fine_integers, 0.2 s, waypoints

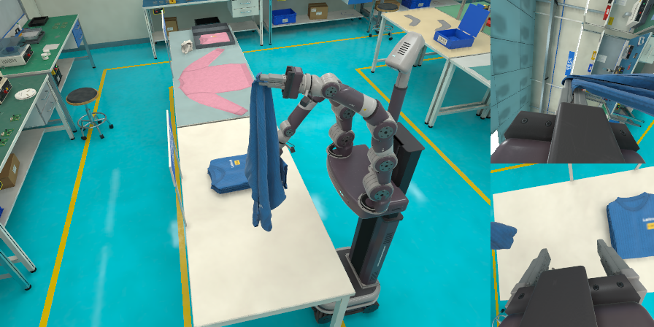R 471 -173 380, 53 3 -85, 5 -100 0, 93. L 539 105 995, 97 -17 17, 17 -4 -98, 7. Base. Camera 780 1105 1536, -12 -74 -66, -98 20 -4
47053,-17260,37990,-30091,-777,-8570,9313,53928,10525,99529,-10114,11901,-14317,665,0,0,0

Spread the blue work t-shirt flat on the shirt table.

46953,-17187,38061,-30089,-781,-8577,9313,53750,10615,99688,-10062,11824,-14365,608,-8,-14,-1
